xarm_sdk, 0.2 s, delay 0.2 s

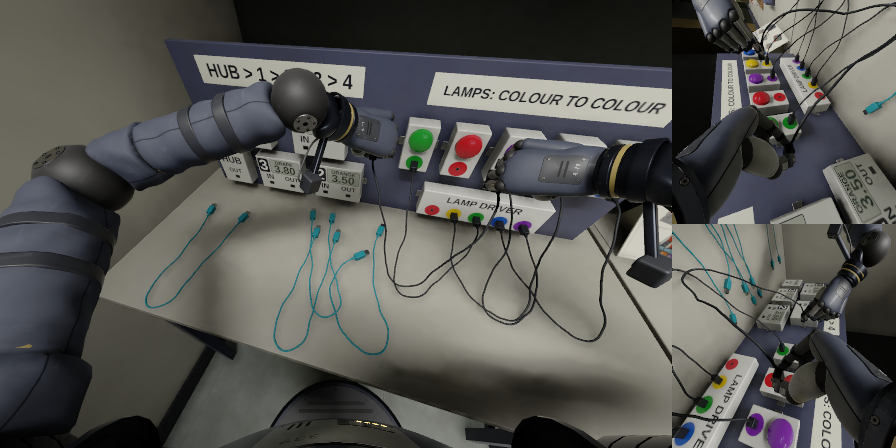R 444 -287 1073, 72 -19 -67, 26 97 0, 5, tips 15 32 124, 17 58 126, 7 45 63, -10 43 56, -22 42 51. L 555 -79 1070, 73 -13 -67, 18 98 1, 4, tips 15 -34 124, 16 -60 125, 7 -45 63, -11 -43 56, -22 -42 51. Base. Head 0 48. Camera 129 0 1323, 67 0 -74, 0 -100 0
right.set_servo_cartesian([444.3, -286.7, 1073.0, 179.7, 48.0, 164.7])
right.set_gripper_position(40)
right.move_thumb(15.5, 31.9, 123.9)
right.move_index(16.5, 57.8, 125.5)
right.move_middle(6.6, 45.1, 62.7)
right.move_ring(-10.4, 43.1, 56.2)
right.move_little(-22.1, 42.1, 51.2)
left.set_servo_cartesian([555.0, -79.2, 1069.8, 179.5, 47.8, 169.5])
left.set_gripper_position(31)
left.move_thumb(15.2, -33.6, 124.0)
left.move_index(15.7, -59.5, 125.0)
left.move_middle(6.7, -44.7, 63.3)
left.move_ring(-10.5, -43.1, 55.7)
left.move_little(-22.2, -41.9, 50.5)
base.move(0.0, 0.0, 0.0)
head.move(0.0, 48.0)

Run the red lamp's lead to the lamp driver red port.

right.set_servo_cartesian([419.3, -372.0, 1071.4, 180.0, 47.9, 164.8])
right.set_gripper_position(0)
right.move_thumb(16.6, 47.9, 118.9)
right.move_index(18.7, 41.1, 118.8)
right.move_ring(-10.5, 43.4, 56.0)
right.move_little(-21.3, 41.2, 51.0)
left.set_servo_cartesian([533.1, -176.5, 1066.1, 179.9, 48.2, 167.7])
left.set_gripper_position(0)
left.move_thumb(17.0, -50.1, 118.5)
left.move_index(18.1, -44.2, 119.1)
left.move_middle(6.6, -44.7, 63.2)
left.move_ring(-10.7, -43.4, 55.6)
left.move_little(-21.8, -41.9, 50.4)
